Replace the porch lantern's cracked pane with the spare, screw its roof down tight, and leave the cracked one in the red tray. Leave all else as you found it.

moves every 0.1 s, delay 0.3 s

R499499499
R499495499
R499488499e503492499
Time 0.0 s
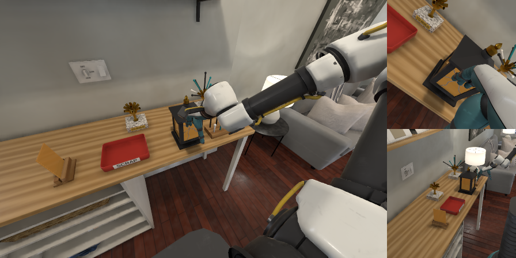C540 R504588346500600500453500588096t515488623i521606624m504606625r487607622l472604602e579498294 E471539

R499479498e502482499
R499472499e501475499
R499473499e500475499
R498478499e501480501
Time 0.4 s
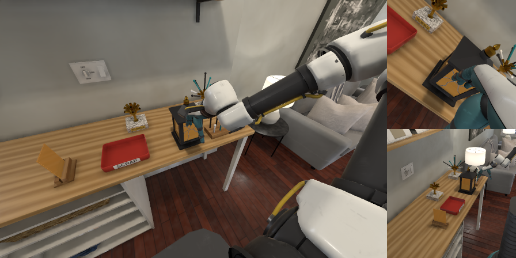C540 R504587347500600500453500588096t515488623i521606624m504606625r487607622l472604602e579497293 E471539

R498485499e503486505
R499493500
hold
hold
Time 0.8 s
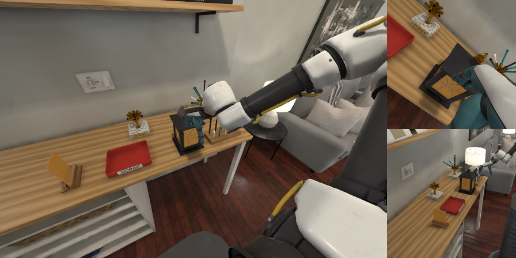C539 R503588348500600500452500588096t515488623i521606624m504606625r487607622l472604602e577497295 E471539

hold
hold
hold
hold
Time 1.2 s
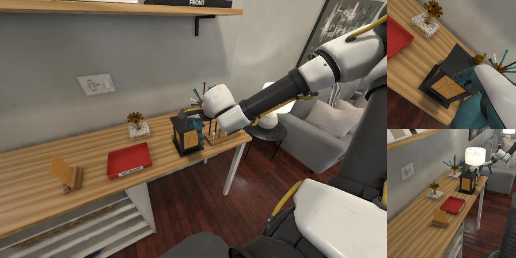C539 R503589349500600500453500588096t515488623i521606624m504606625r487607622l472604602e577498296 E471539

Ri501500500r500487501l500497502
Ri502500500m501500500r500460494l502476507
Ri502500500m502500500r502439468l506444494
Rm502500500r503450451l507440465
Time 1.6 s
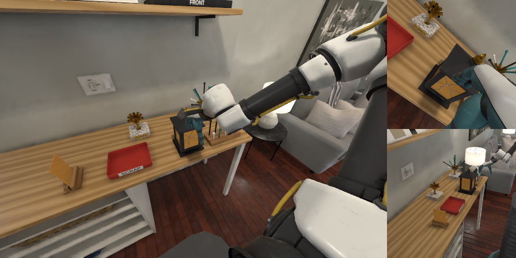C539 R503589349500600500452500588096t515488623i521606624m504606625r487606622l472604602e577498296 E471539

Rr502476457l504463454
Rr501495479l501492467
Rl500501486
Rr500501495l501501495
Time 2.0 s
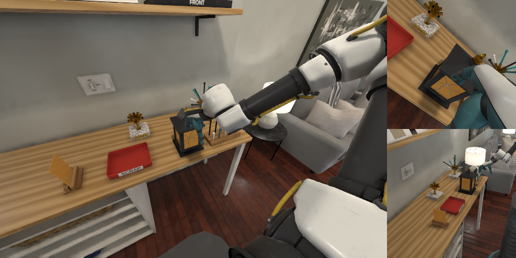C539 R503589349500600500453500588096t515488623i523606624m506606625r490541582l478540584e577498296 E471539

E510501
E533504
Rl500500499 E564508
Rr500500499 E597513
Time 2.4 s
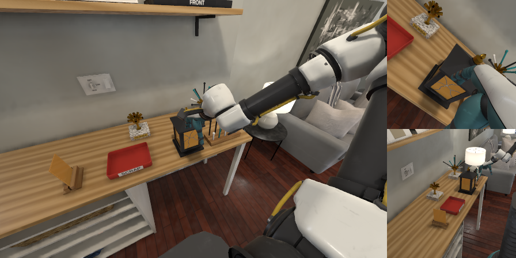C539 R503589349500600500453500588096t515488623i523606624m506606625r490540568l479539561e577498296 E471539

E624517
E642519
E649519
E645519
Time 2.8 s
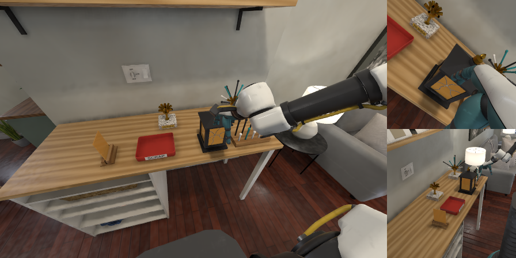C541 R539588343500600500480500598096t515488623i523606624m506606625r490540567l479539559e595497271 E488541

E629517
E603514
E569509
hold
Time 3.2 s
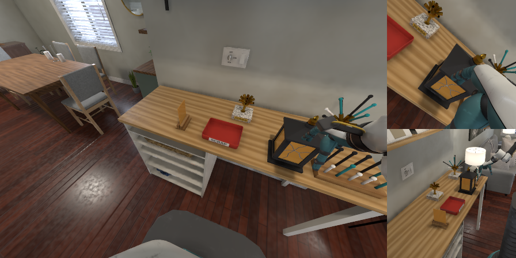C546 R602586299500600500542500591096t515488623i523606624m506606625r490540566l479539559e604495208 E524546

hold
hold
hold
hold
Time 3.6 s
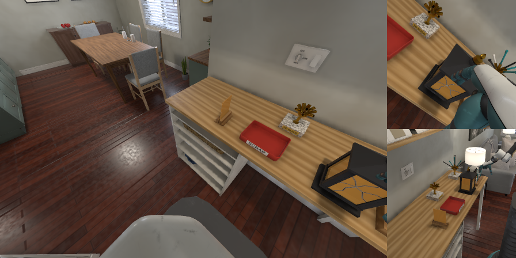C548 R619585266500600500567500575096t515488623i523606624m506606625r490540566l479539559e595494179 E541548

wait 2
B501502499
B504509497
B508519493
B512530490
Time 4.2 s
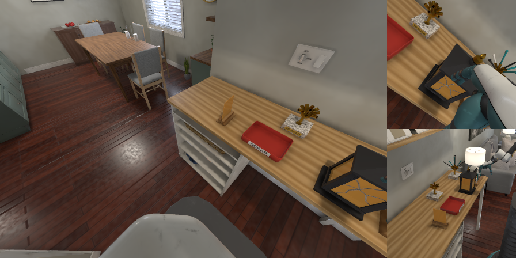C548 R619585265500600500567500574096t515488623i523606624m506606625r490540566l479539559e594494178 E542548

B515539487
R497499507 B518546484
B521552482
B524557480
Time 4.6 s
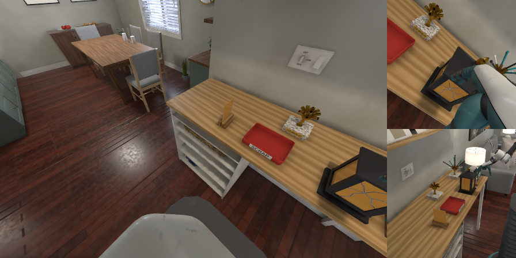C548 R618585266500600500567500574096t515488623i523606624m506606625r490540566l479539559e592492181 E542548

B525560479
B525561479
B525560479
B525559479
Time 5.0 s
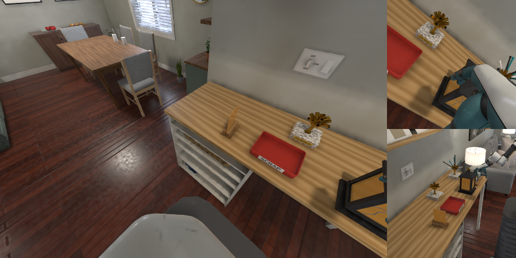C548 R619585266500600500567500574096t515488623i523606624m506606625r490540566l479539559e596493177 E542548

B523556480
B520550482
B517542485
B514535488
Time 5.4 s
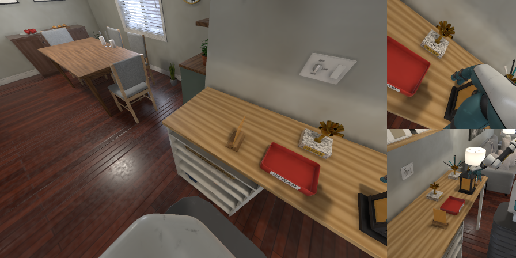C548 R620585265500600500567500574096t515488623i523606624m506606625r490540566l479539559e595494177 E542548

B510526491
B507516494
B503507498
hold
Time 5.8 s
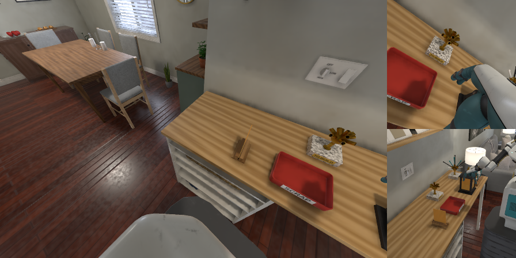C549 R620585265500600500567500574096t515488623i523606624m506606625r490540566l479539559e595494176 E542548

hold
hold
hold
hold
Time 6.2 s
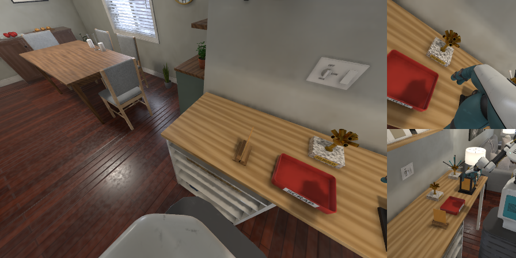C548 R620585265500600500567500574096t515488623i523606624m506606625r490540566l479539559e594494177 E542548

hold
hold
hold
hold
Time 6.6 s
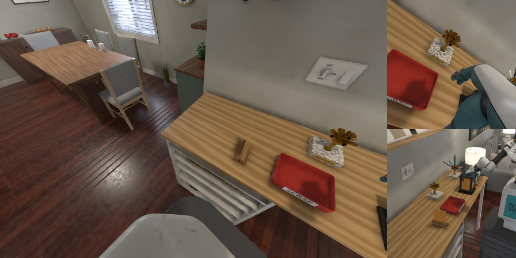C548 R619585266500600500567500574096t515488623i523606624m506606625r490540566l479539559e594493178 E542548

hold
E498500
E485498
E461495
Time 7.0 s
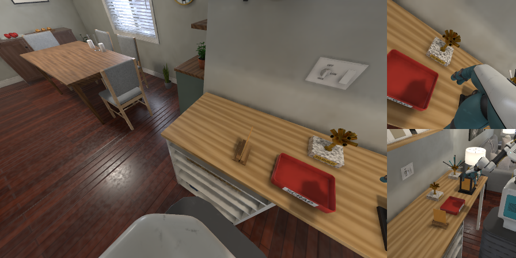C548 R619585265500600500567500574096t515488623i523606624m506606625r490540566l479539559e594494178 E542548

E429491
E398487
E372484
E354482
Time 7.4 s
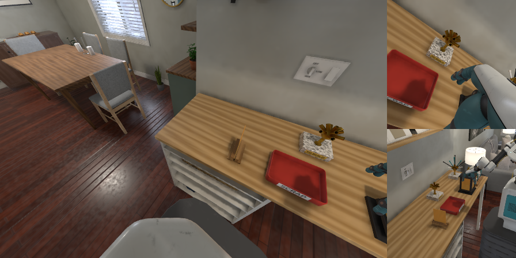C548 R615585276500600500560500580096t515488623i523606624m506606625r490540566l479539559e598494187 E537547

E346481
E348481
E360482
E381485
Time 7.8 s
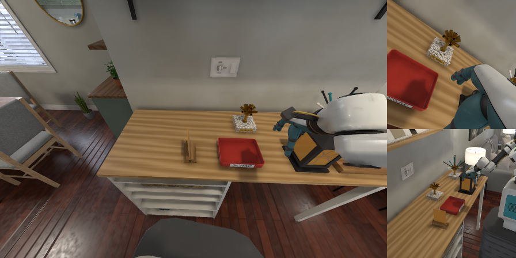C543 R562587333500600500500500600096t515488623i523606624m506606625r490540566l479539559e602496252 E500543

E410488
E444493
hold
hold
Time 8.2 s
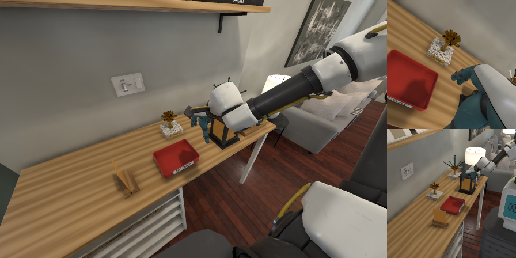C539 R496589348500600500448500585096t515488623i523606624m506606625r490540566l479539559e573498300 E468539

hold
hold
hold
hold
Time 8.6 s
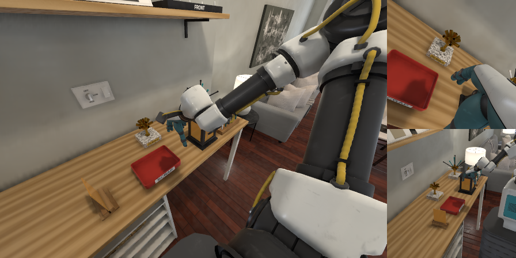C539 R485589347500600500440500580096t515488623i523606624m506606625r490540566l479539559e565498306 E463538

R500497508505497499500t500503501i500496501m500496500
R503494518511495499500t500512501i500485501m500488500
R506490529515495502500m500488500
R509487537515497507500t500512500i501489500m500488500
R514484542512503515500t500511500i501489500m500488500
R517483542507509522500t500513500i500488500m500488500
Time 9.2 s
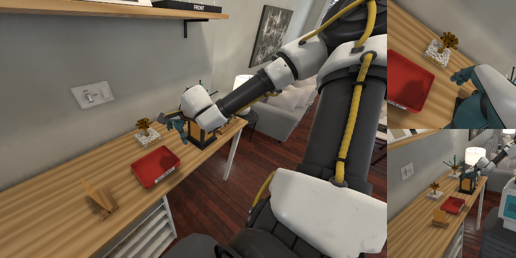C539 R485588351501600506437495578093t515492624i523599626m506601625r490540566l479539559e568501308 E463538

R518483540502513527500t500513500i500489500m500488500
R517484537497515530500t500510500i500495500m500495500
R515486534495516530500t500503500i500496500m500495500
R512487531494515528500t500502500m500496500
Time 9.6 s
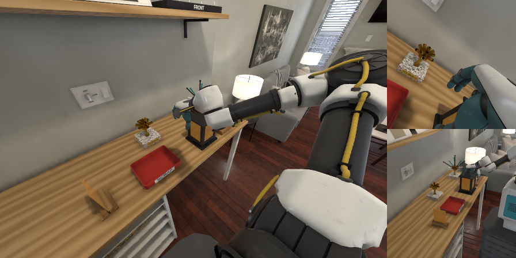C539 R490583368483596523443472577061t515508624i524582626m506585625r490540566l479539559e587526311 E463538

R510487530494514526500t500504499i500496499m500497499
R508488530495513523500t500502500i500499500m500498500e484571500
R506489529495512520500t501512498i499494499m500494498r500500498l500500499
R503491528495511518500t500499500i500501500m500500501r500500499l500500501
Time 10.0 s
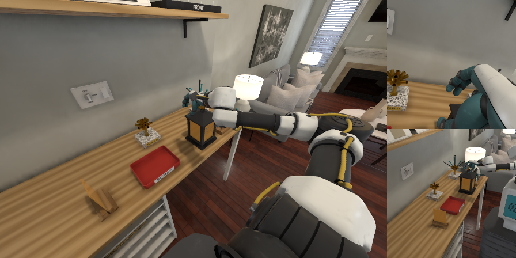C539 R495577382451584525475459588045t515516624i524576626m506577625r490540566l479539559e595558309 E463538

R502491528495511516500i500502500r500500501l500500501
R504491532495513514500m500503501r500500501
R504490538493517512500
R504491544490520509500
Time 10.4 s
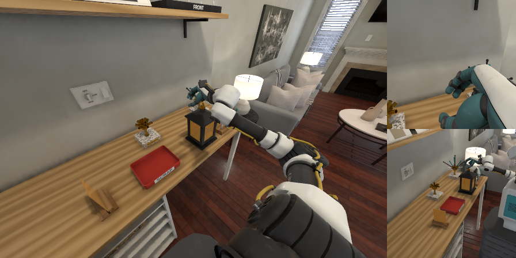C539 R498571396432567529505464593036t515522624i523573625m506574625r490540565l478539559e582589311 E463538

R504494543486521501500
R506496539482523493500
R510498526478524484500
R515501512473524478500
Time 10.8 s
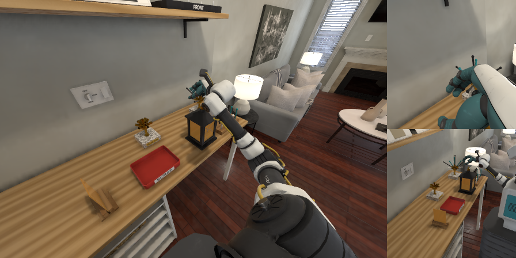C539 R500568410429560537528475593042t515518624i524575625m506576625r490540566l478539560e562599317 E463538

R519502497471522475500
R520502486471519475500
R517502482475516476500
R514503483480513479500
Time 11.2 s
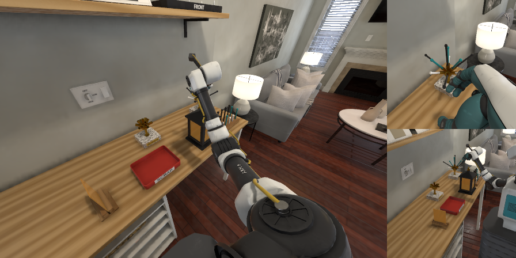C539 R505569422453581535553495585042t515518624i524575625m506576625r490540566l478539560e529590328 E463538

R509504487485510482500
R506505491489508486500
R503503494494504491500
hold
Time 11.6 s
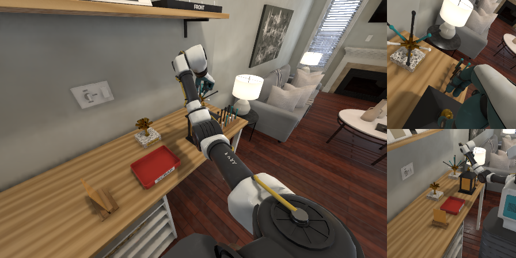C539 R513572415486599510570503571042t515518624i524575625m506576625r490540566l478539560e512573331 E463538

hold
hold
hold
hold
